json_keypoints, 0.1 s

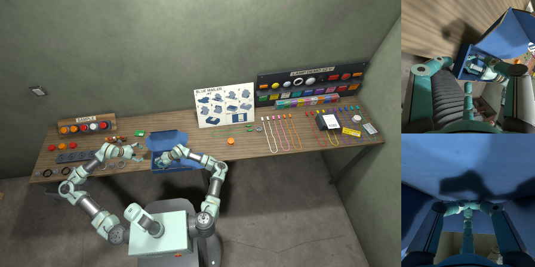R 519 83 865, 5 75 -66, -88 34 32, 1, tips 0 -5 143, 5 8 144, -11 6 147. L 523 168 1027, 32 -41 -85, 73 -46 50, 66, tips 0 42 147, 35 -20 146, -35 -21 147. Base. Camera -188 -295 2238, 55 4 -83, -9 -99 -10
{"right": {"points": [513.3, -6.7, 944.0, 528.6, 79.7, 861.4, 509.6, 86.9, 868.3], "thumb": [0.0, -5.1, 142.8], "index": [4.8, 7.5, 144.3], "middle": [-10.5, 6.0, 146.7]}, "left": {"points": [484.8, 217.0, 1129.2, 554.8, 147.5, 1048.3, 491.8, 187.6, 1005.3], "thumb": [0.0, 41.5, 146.8], "index": [35.3, -20.4, 146.4], "middle": [-35.4, -20.7, 147.0]}, "base": [0.0, 0.0, 0.000]}

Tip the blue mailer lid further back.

{"right": {"points": [511.7, -5.0, 933.0, 527.8, 79.1, 847.8, 503.8, 88.4, 856.8], "thumb": [0.0, -11.9, 146.6], "index": [9.3, 5.3, 146.0], "middle": [-10.4, 5.9, 146.6]}, "left": {"points": [483.9, 223.3, 1127.3, 551.6, 150.4, 1047.4, 488.3, 190.5, 1004.1], "thumb": [0.0, 41.8, 146.9], "index": [35.5, -20.6, 146.4], "middle": [-35.6, -21.0, 147.1]}, "base": [0.0, 0.1, 0.000]}
